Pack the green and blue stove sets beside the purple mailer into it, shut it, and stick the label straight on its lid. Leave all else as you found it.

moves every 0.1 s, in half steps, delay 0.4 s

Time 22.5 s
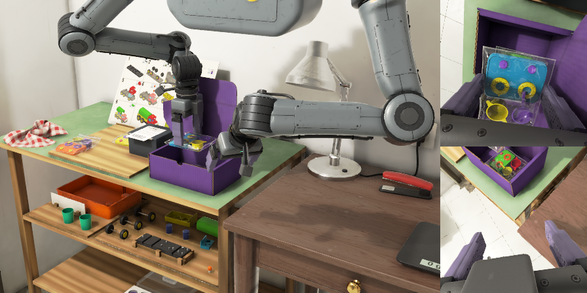C521 R505637572478576561594500534094e591586513 L475646640500600501552500585086e402566629

L508580494
L506574494
L504550498
L500528500
L500518500
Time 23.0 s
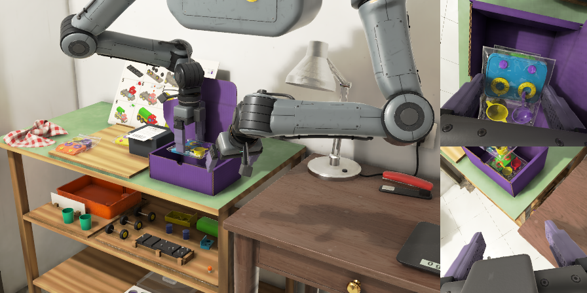C521 R504637572478576560594500535094e591586513 L476656639499600500553501585086e403568627

L500514500500500500510
L502508500
hold
hold
hold
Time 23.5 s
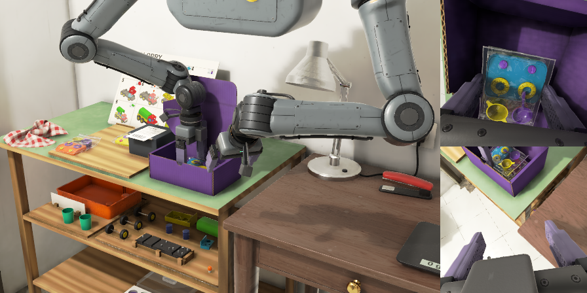C521 R504637572478576560594500535094e591586513 L476667638500600500553500585086e404570625

hold
hold
hold
L496460502
L494418504
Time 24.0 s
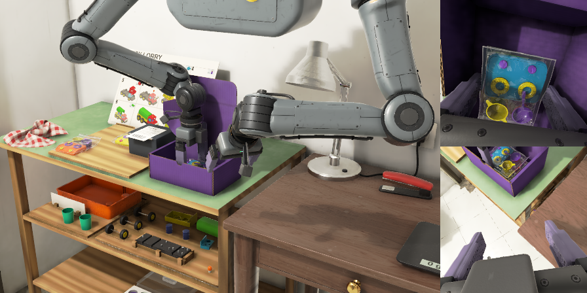C521 R504637572478576560594500535094e591586513 L477667638500600500553500585094e404570625

L492404506
L494412506e496480550
L494446504e500480548
hold
L500498498
hold
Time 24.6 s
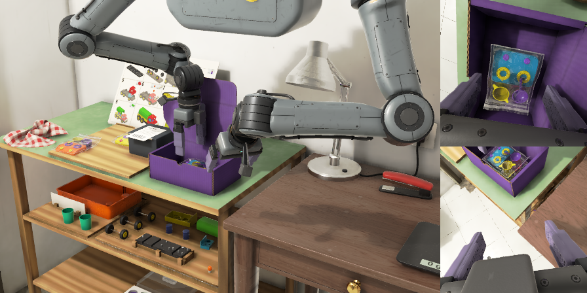C521 R504637572477576560594500535094e591586513 L476651639500600500553500585094e402567627

hold
hold
B494502504
B483502512
B470503521
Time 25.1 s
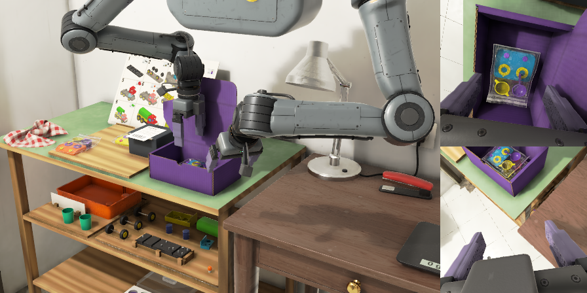C521 R504637572478576560594500535094e591586513 L475646639500600500553500585094e402565633

B459504529
B450505535
B444507539
B440510542
L498500498 B439512543
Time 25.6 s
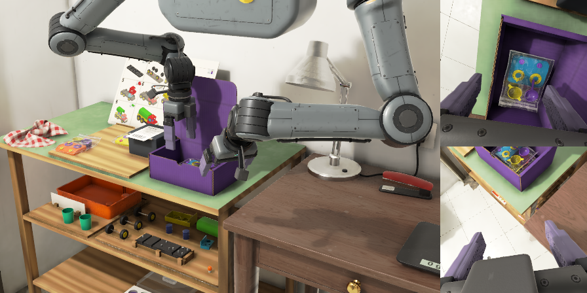C521 R499637564475576559592500539094e589586510 L467646630500600500549500587094e396565624

B440512543
B444511541
B449510536
B457509531
B467508524
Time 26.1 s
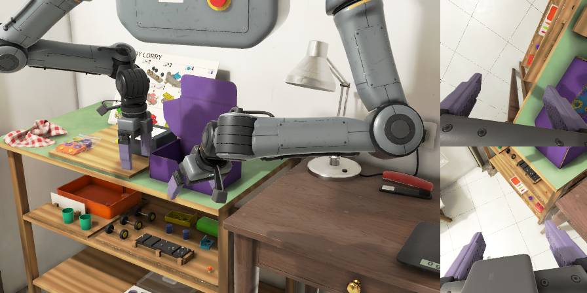C521 R482637534466576555585500553094e580586496 L439646595500600500534500594094e372565579

B478505516
B490502507
hold
hold
hold
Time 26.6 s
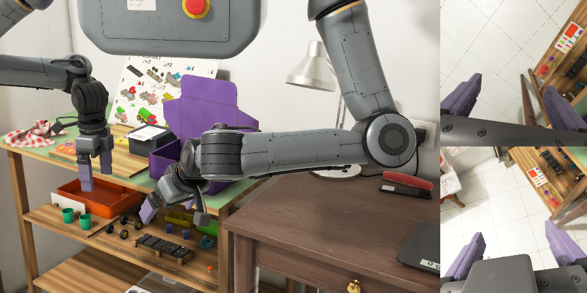C521 R471637510459576550578500563094e572586482 L421646564500600500522500597094e354565535

hold
hold
hold
R514486552496504498495e512494496 L514490552506506496495e500496548
R530474604494508496500e518490496 L530478602512510492500e502488594
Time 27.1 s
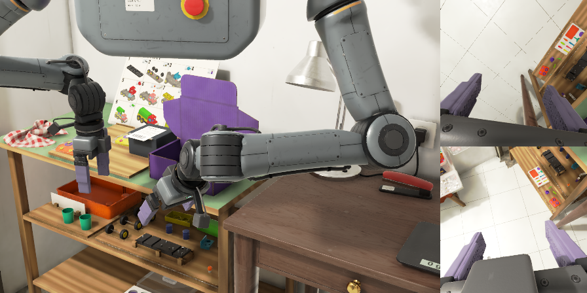C521 R471637510459576550578500563094e572586482 L421646564500600500522500597094e354565535

R538480632496508496495e518498512 L534472630516510492495e506478602
R538492628498506496500 L532474622516512492500e508476590
R538500624500504494495 L532474616516512492500e514488568
R540504626504504494500 L534472618516512492495
R542508626504502492495 L536472620514512492500
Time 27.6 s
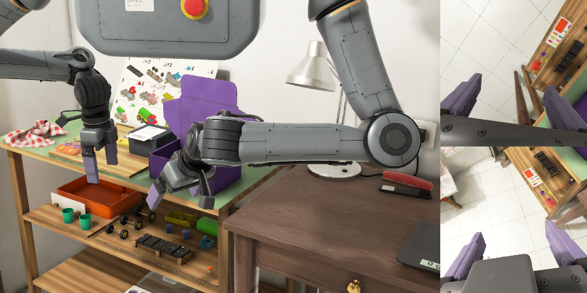C521 R475633525462579549580501560094e574585481 L426643579504600506527493596094e355564545

R544512624504502490500 L534474620514512490495
R544510624504502486495e524496572 L534474620516512490500
R546508622502500482500e518496568 L532472618516510492495
R550504624502500480495e508500558 L534472618516510492500
R552498622500500476500 L534474618516512492495
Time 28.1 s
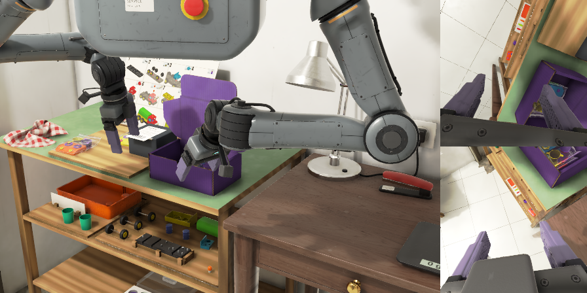C521 R488635563470580552582493557079e581588501 L436635615514597520537476590079e362563566

R552488618498498470495 L534472616516512492500
R554478616494498464500 L532472614516510492495
R558466612490498458495 L528478594514508492500
R558456602488496456500 L520484570510506494495
R548456578488496462495 L510492536506504498500
